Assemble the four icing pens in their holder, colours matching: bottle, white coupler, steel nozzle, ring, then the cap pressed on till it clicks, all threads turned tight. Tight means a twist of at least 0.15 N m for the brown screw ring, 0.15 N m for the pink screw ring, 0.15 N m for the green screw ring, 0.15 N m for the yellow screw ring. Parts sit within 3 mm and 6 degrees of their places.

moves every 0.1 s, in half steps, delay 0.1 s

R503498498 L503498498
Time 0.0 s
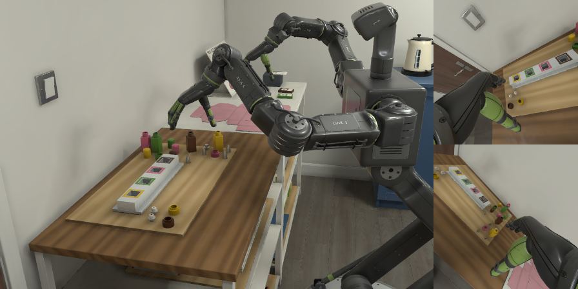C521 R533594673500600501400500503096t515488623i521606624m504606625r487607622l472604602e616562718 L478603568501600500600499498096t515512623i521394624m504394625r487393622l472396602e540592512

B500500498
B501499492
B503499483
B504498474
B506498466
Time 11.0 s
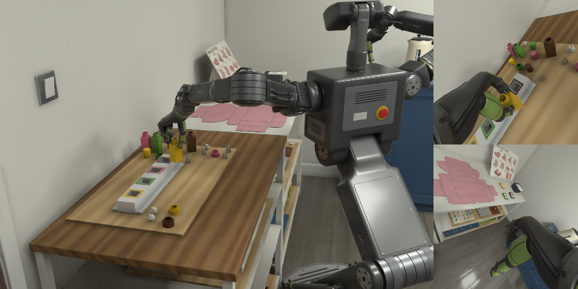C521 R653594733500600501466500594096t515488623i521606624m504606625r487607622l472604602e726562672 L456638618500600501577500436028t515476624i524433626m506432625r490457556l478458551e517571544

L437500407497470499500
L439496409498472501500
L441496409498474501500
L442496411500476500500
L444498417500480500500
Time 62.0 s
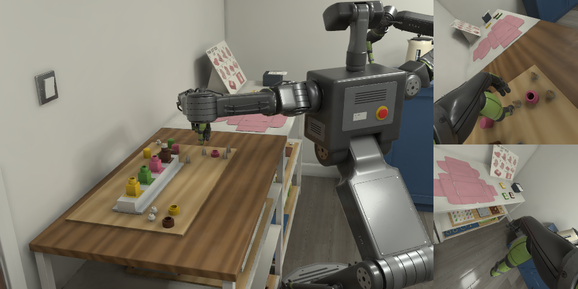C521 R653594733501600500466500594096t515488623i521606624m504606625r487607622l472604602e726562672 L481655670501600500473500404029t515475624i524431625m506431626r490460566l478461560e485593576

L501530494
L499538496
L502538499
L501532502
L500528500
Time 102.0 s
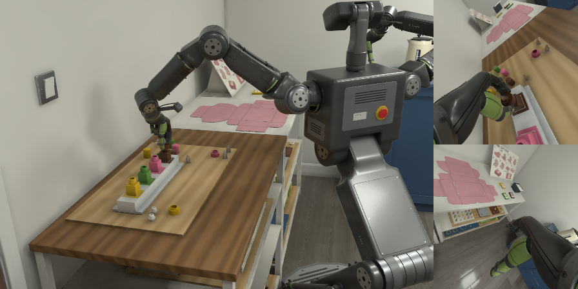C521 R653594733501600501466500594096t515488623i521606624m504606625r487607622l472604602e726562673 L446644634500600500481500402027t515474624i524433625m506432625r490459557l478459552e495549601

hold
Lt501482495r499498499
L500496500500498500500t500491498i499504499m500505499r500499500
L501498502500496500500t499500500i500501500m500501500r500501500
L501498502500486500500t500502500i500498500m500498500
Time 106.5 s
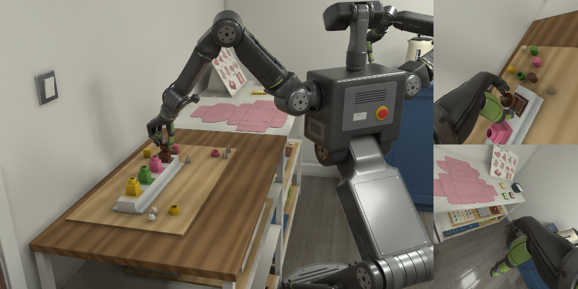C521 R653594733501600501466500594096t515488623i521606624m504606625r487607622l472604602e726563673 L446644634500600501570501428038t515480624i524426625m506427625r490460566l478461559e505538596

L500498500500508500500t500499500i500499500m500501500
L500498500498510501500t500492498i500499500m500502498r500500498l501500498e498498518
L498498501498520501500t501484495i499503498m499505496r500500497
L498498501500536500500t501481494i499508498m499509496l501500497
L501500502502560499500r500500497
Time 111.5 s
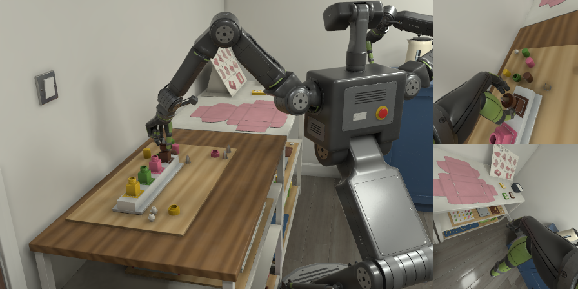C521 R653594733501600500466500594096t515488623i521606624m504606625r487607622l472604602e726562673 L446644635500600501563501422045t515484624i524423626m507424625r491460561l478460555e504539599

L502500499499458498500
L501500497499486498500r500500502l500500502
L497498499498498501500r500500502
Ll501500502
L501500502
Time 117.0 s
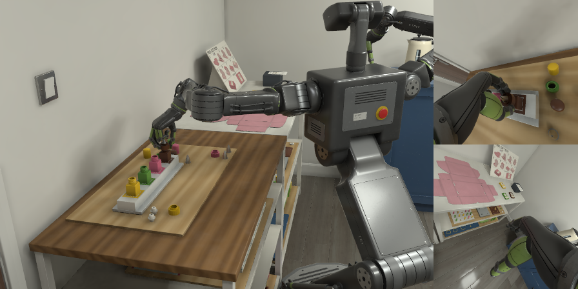C521 R653594733501600500466500594096t515488623i521606624m504606625r487607622l472604602e726563673 L447644634500600500596500528028t516474624i524432626m506431625r490460564l479461558e489588568

L500500500500594500500t501480494i498512497m500512496r500500497
L502498499500600500500i498512497l501500498
L503500501500594500500r500500497l500500498e541466460
L501500502503586501500e532454479
L500500500503576501500t500480494r500499497l500500498
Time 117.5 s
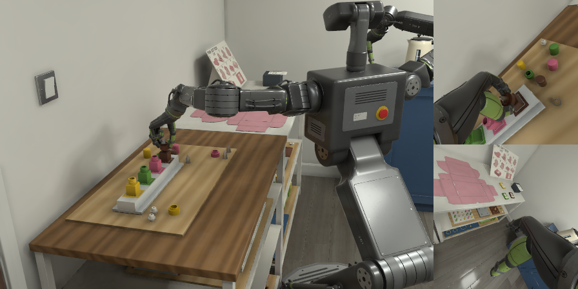C521 R653594733501600501466500594096t515488623i521606624m504606625r487607622l472604602e726563673 L447644634501600499586499449026t516474624i524433625m506431625r490460560l479460555e499582555

L498500501501570502500
L498500501500568500500r500499497l500499498
L498498501500572500500
L499500503500574500500
L499500503501580502500t500479494i499511497r500499499l500499499
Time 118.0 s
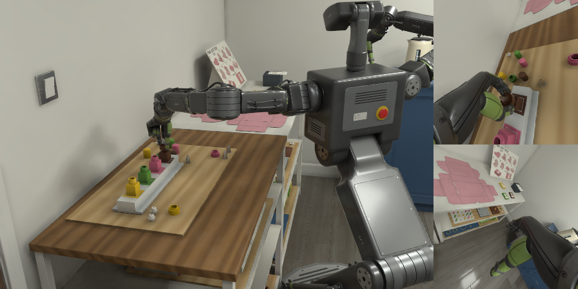C521 R653594733500600501466500594096t515488623i521606624m504606625r487607622l472604602e726563673 L447644634501600500536500407026t515474624i524433625m506432625r490459557l478459552e500583554

L501500502501594502500
L501500502500606500500
L499500503498612501500
L501500504498608501500
L502498503500594500500
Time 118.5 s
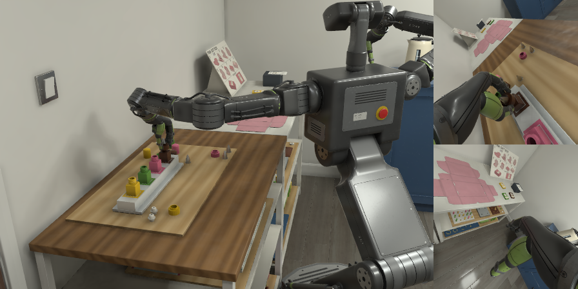C521 R653594733501600501466500594096t515488623i521606624m504606625r487607622l472604602e726563673 L447644633500600500448500415026t515474624i524434625m506432625r490458556l478459551e489594566

L502498503500572500500
L501500502498538501500
hold
L503500501497502499500
hold
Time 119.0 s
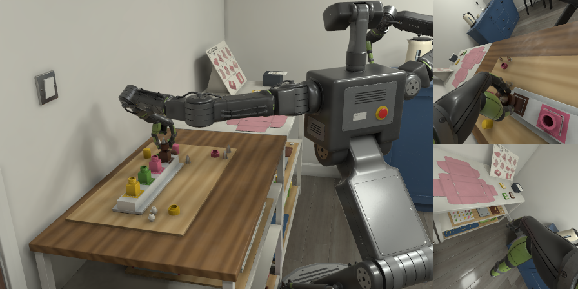C521 R653594733501600501466500594096t515488623i521606624m504606625r487607622l472604602e726563673 L447644634500600501418500443026t515474624i524434625m506432625r490458556l478459551e483596580

hold
L501498502500498500500t501486496i499507498m500507497r500499500
L501498502500492500500t500497500i500502500m500502500r500499500
L501500502500476500500t500502500i500498500m500499500r500501500
L501500502500458500500t500503500i500496500m500496500r500501500
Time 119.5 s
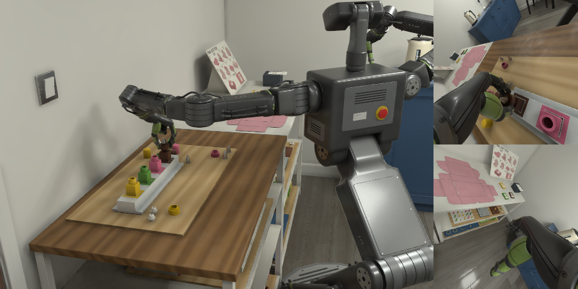C521 R653594733501600501466500594096t515488623i521606624m504606625r487607622l472604602e726563673 L447644634500600500420500440028t514476624i525433626m507431626r490457556l478459551e483596579

L501500502500428500500t500506500i500492500m500493500r500501501l500500501
L502498499500404500500t501507500i500491500m500492500r500502503e544486415
L502496499500392500500t501505500i499494500m500496500r500501506l501502505
L503496501501392502500r500500504l500501504
L503496501501402502500r500500503l500501502
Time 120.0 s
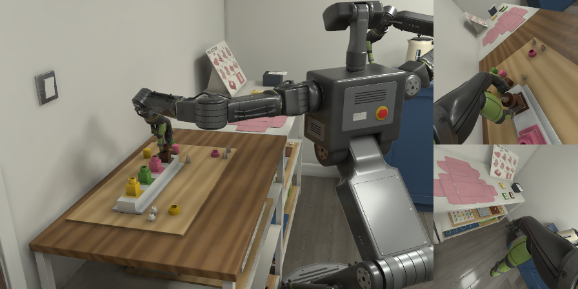C521 R653594733501600501466500594096t515488623i521606624m504606625r487607622l472604602e726562673 L447645634500600499485499401045t515483624i524424626m507423625r490460561l478460555e492593562

L501496502503412501500r500500502l500500502
L499498503502420499500
L499498503500428500500t500499500r500500502e518446495
L501498502500432500500r500500502l500500502
L502498503502432499500e504464509
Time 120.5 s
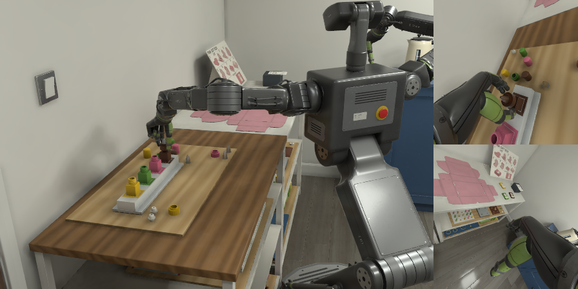C521 R653594733501600501466500594096t515488623i521606624m504606625r487607622l472604602e726562673 L447644634500600499558500418045t515483624i524423626m507423625r490460564l478460557e501580554

L502498503502430499500r500500502e495490511
L499498503500426500500l501501501
L497498502500420500500
L497498502500408500500
L497498502500396500500
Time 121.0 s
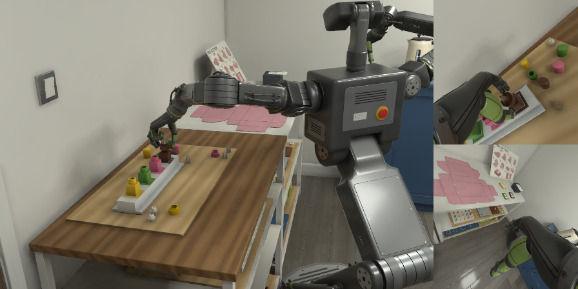C521 R653594733501600501466500594096t515488623i521606624m504606625r487607622l472604602e726562673 L447644634501600500597500474044t515483624i524423626m507423625r491460566l479461560e499576557

L498500501500390500500
L500500500499392498500
L500500500499408498500
L503500501499428498500
L503500501499460498500
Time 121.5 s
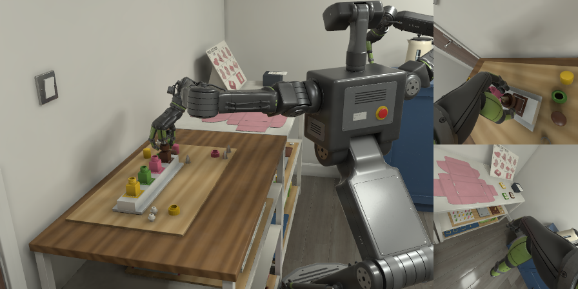C521 R653594733501600501466500594096t515488623i521606624m504606625r487607622l472604602e726562673 L446644634500600501579500561044t515483624i524423626m507423625r491460566l479461560e486588574

L503500501497486499500
hold
hold
L500498500500504500500t500493500i500508500m500508500
L500498500500506500500t500488500i500513500m500512500
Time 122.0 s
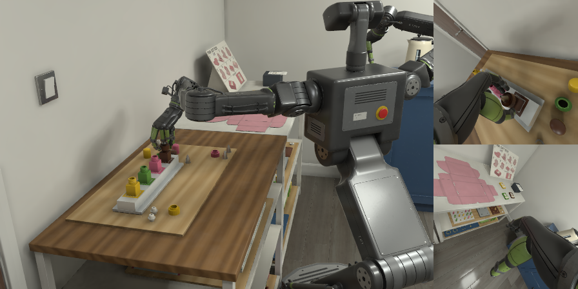C521 R653594733501600501466500594096t515488623i521606624m504606625r487607622l472604602e726562673 L446644634500600500572500570044t515482624i524424626m507424625r491460566l479461560e484592578

L502498499500508500500t500488500i500512500m500512500
L502498499500510500500t500497499i500501499m500501499
L503498501500520500500t500490497i499502498m499503497r500500498l500499498
L501500502500538500500t501482494i499506497m499507496r500500497
L500498500500568500500t501480494i499509497m499509496l501500497e530464448
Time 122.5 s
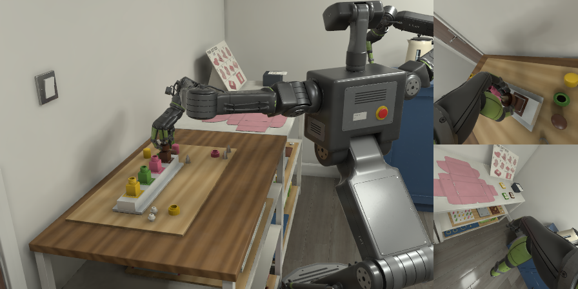C521 R653594733501600500466500594096t515488623i521606624m504606625r487607622l472604602e726562673 L446644634500600500581500559028t516475624i523432625m506431625r491460565l479461558e485589576

L502498499500596500500i499510498m500511497r500500497l501500498
L502498499503608501500t500482495r500500497l501500498
L503498501503608501500l500500498
L503498501500598500500t499481495r499500497l500500498
L501498502500584500500
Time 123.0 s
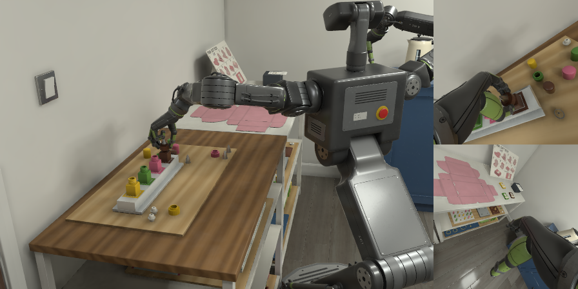C521 R653594733501600501466500594096t515488623i521606624m504606625r487607622l472604602e726562673 L447644634500600500597500475027t516474624i524433625m506431625r491460561l479460555e497577560

L501498502502576499500r500500497l500499498
L500498500503570501500
L500498500501564502500e504524485
L498498501501562502500r500499498l500499498e496554483
L499498503500568500500t500484496i499508498m500509497
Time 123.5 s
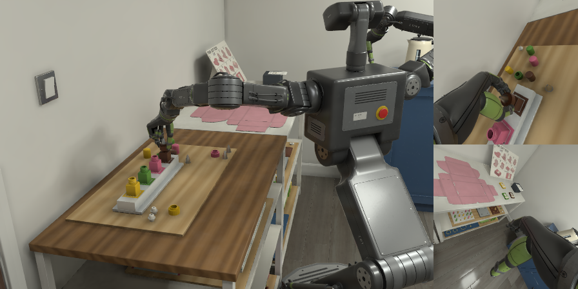C521 R653594733501600501466500594096t515488623i521606624m504606625r487607622l472604602e726562673 L447644634500600500561500421027t515474624i524433625m506431625r491460558l479459553e502576554

L501498502500576500500t500487497i499506499m500507498
L501498502500580500500r499498499
L502498503498590501500
L502498503499604503500
L501498502501600502500r500499500
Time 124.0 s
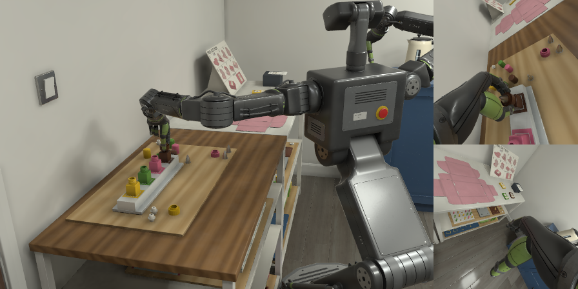C521 R653594733501600501466500594096t515488623i521606624m504606625r487607622l472604602e726562673 L447645634500600500490500400027t515474624i523433625m507431625r490458556l478459551e496590558

L501498502500584500500t500484496i499507498m500509497
L501498502500554500500t500482494i499508497m499510496
L504498502498524501500t500480494i499509497
L503498501t500484496i499507498m500508497
Lt499487497i500505499m500507498
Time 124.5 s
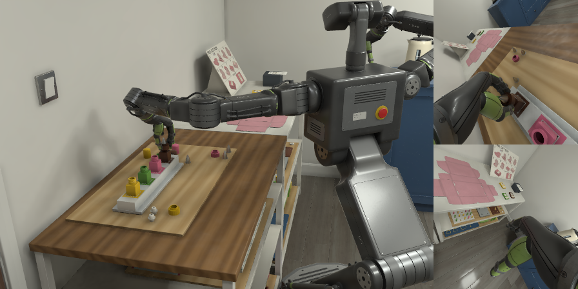C521 R653594733501600501466500594096t515488623i521606624m504606625r487607622l472604602e726562673 L447645634500600500441500419027t515474624i523433625m506432625r490457556l478459551e487594570

hold
Lt499488497m500506498
L501498502500496500500t500495499i499502500m500503499
L501498502500494500500t500501500i499500500m500499500
L503498501500482500500t500503500i500498500m500498500
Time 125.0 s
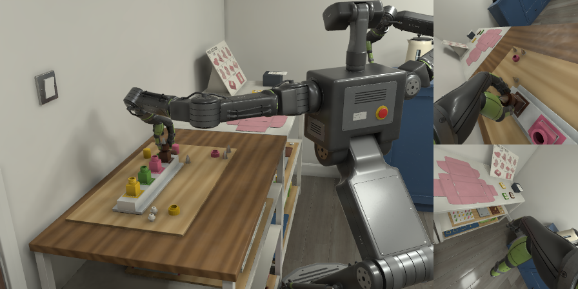C521 R653594733501600501466500594096t515488623i521606624m504606625r487607622l472604602e726562673 L447645634500600500443500418028t515475624i524432625m506431625r490457556l478459551e487594571

L503498501500464500500t500504500i500495500m500496500
L502498499500436500500t500507500i500492500m500493500r500502502l500501502
L500498500500410500500t500505500m500495500r500501504l500502505e546484433
L501496502500400500500l500501504
L501496502501406502500r500501506
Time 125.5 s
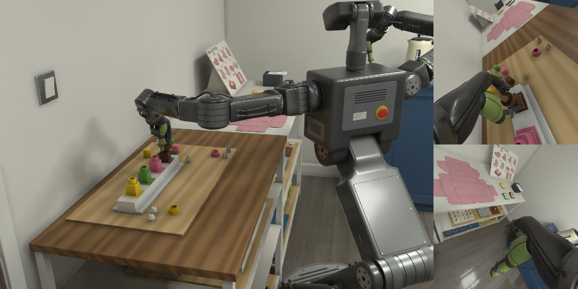C521 R653594733501600501466500594096t515488623i521606624m504606625r487607622l472604602e726562673 L447645634500600500494500400043t515482624i523425625m506424626r490459559l478460554e493592560

L501498502500414500500l501501503
L501498502502424499500r500501505
L501498504502430499500r500500502l501501503
L501498504500434500500r500500502e509454506
L502498503500432500500e499478510
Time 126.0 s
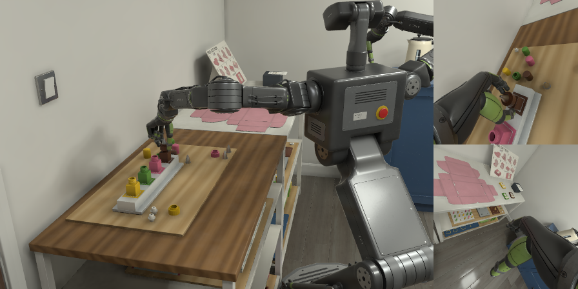C521 R653594733501600501466500594096t515488623i521606624m504606625r487607622l472604602e726562673 L447645633500600500562500422044t515483624i523424625m506424625r490460565l479461558e501578554

L499498503500428500500l500500501
L497498502500428500500
L498498501500418500500
L498498501500404500500e458532541
L498498501500396500500
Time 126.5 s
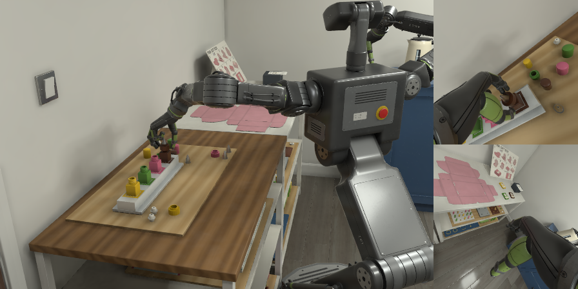C521 R653594733501600501466500594096t515488623i521606624m504606625r487607622l472604602e726562673 L447644633500600500598500481044t515483624i523424625m506424625r490460566l479461559e498576558

L499498503500390500500
L501500502500396500500
L501502502499412498500
L502500499499438498500
L503500501499470498500
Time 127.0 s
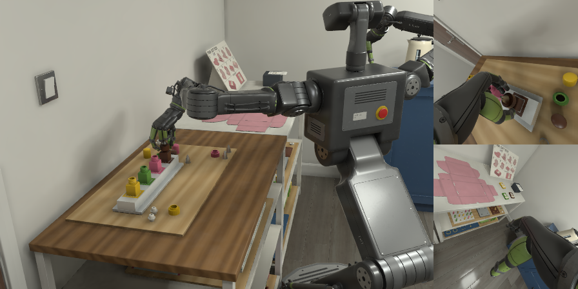C521 R653594733501600501466500594096t515488623i521606624m504606625r487607622l472604602e726562673 L446644634500600501577500564044t515483624i523424625m506424625r490460566l479461559e485589575

hold
hold
hold
L500498500500504500500t500488500i500512500m500512500
L500498500500506500500
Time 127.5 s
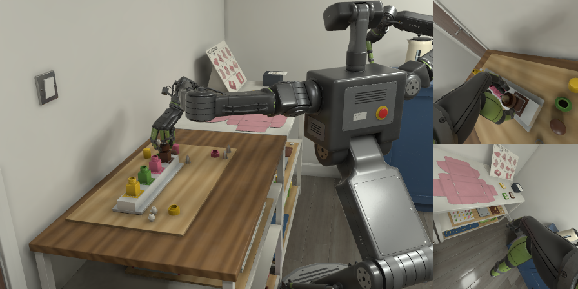C521 R653594733501600501466500594096t515488623i521606624m504606625r487607622l472604602e726562673 L446644634500600501572500570043t515483624i523424625m506424626r490460566l479461559e484592578

L503498501500508500500t500489500i500511500m500508500
L503498501500512500500t500499499i500501499m500501499
L501500502500522500500t501491498i499504499m500504498r500500499l500499499
L500500500500536500500t502483495i499508497m500508496r500500497l501500497
L500498500500566500500t502478494i499511497m500510496
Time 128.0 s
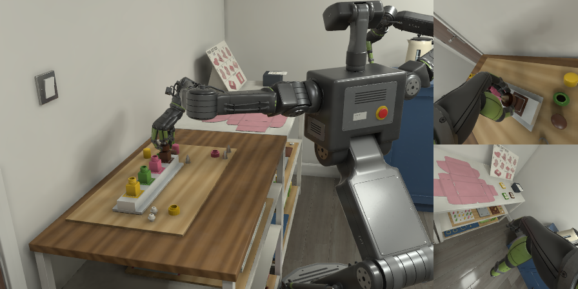C521 R653594733501600500466500594096t515488623i521606624m504606625r487607622l472604602e726562673 L446645634500600500581500559029t515476624i524432626m506432625r490460566l479461559e485590576

L501498502500596500500r500500497l501499497e547448430
L503498501500610500500t501479494i498511497m499510497r500500497l501500497
L503498501501610502500r500500497l500500498
L503498501501596502500r500500497l500500498
L504500502502582499500
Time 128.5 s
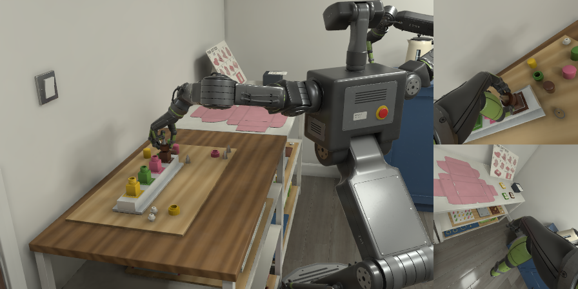C521 R653594733501600501466500594096t515488623i521606624m504606625r487607622l472604602e726562673 L447645634500600500597500474027t516475624i523432625m506433625r490460561l479461554e497577560

L501500502502576499500i499512497r500499497l500499498
L501500502500570500500
L500498500501564502500e504522488
L500498500501564502500t500479494r499499498l500499499e495554486
L501500502500568500500
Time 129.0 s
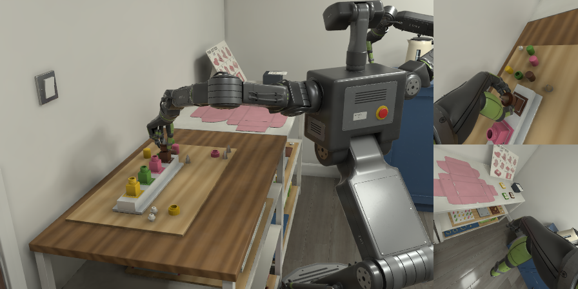C521 R653594733501600500466500594096t515488623i521606624m504606625r487607622l472604602e726562673 L447645633500600500561500421027t516475624i524433625m505433625r490459558l479460552e502576554

L501500502500574500500
L501498502500580500500
L502498503498590501500r500498499l500499499
L502500503498602501500
L501498502501600502500
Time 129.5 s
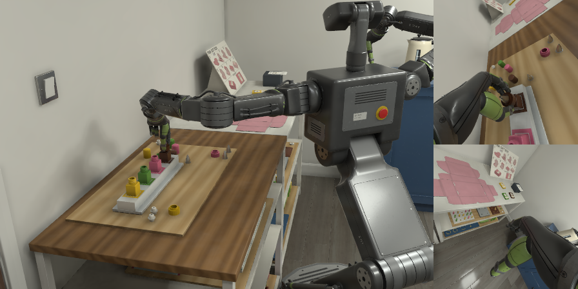C521 R653594733501600501466500594096t515488623i521606624m504606625r487607622l472604602e726563673 L447645634500600500490500400027t515475624i524433625m505433625r490457556l478458551e496590558

L501498502501584502500
L503498501500554500500
hold
L503498501498504501500
hold
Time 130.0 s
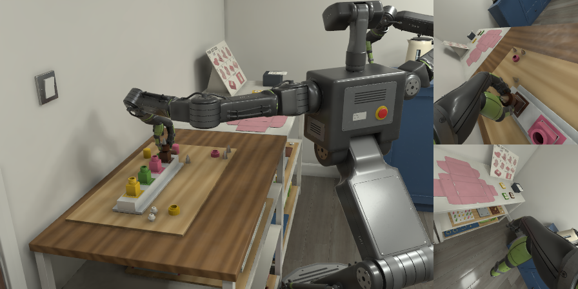C521 R653594733501600501466500594096t515488623i521606624m504606625r487607622l472604602e726563673 L447645634500600501442501419027t515475624i524433625m505433625r490457556l478458551e487594570

Lt500481495i498510497m501509497
L501498502500498500500t500491498i499505499m500504499
L501498502500496500500t500501500i500499500m500499500
L503498501500482500500t500502500i500497500m499497500
L503498501500464500500t500504500i500495500m500495500
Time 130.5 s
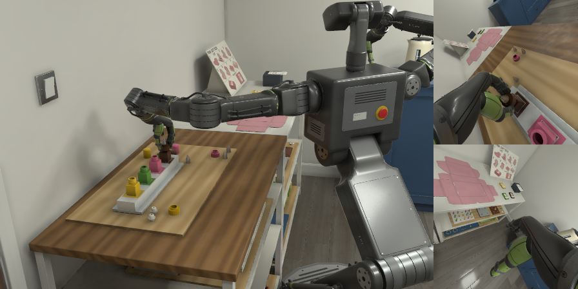C521 R653594733501600501466500594096t515488623i521606624m504606625r487607622l472604602e726562673 L447645634500600500444500417030t515477624i524432626m506432626r490457556l478458551e487594570

L503498501500440500500t500507500i500491500m500491500r500501502l500501501
L501498502500418500500t501507500i500493500m501493500r500502506l501502505e542488438
L500498500500406500500t501503500i500496500r500502504l500502504
L501496502500404500500r500503504l501502504
L501496502502414499500t500499500r500502504l501501504
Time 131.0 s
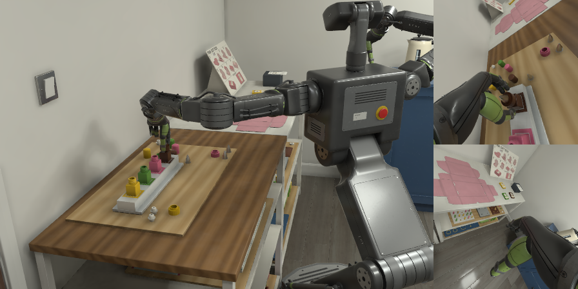C521 R653594733501600501466500594096t515488623i521606624m504606625r487607622l472604602e726562673 L447645633500600499509499400045t515484624i524423626m506423626r490459560l478460555e496591557

L501496504502424499500i500501500
L501498504500432500500l500500503
L501498504500434500500r500500502
L501498502502434499500e503472508
L501498502502434499500r500499501
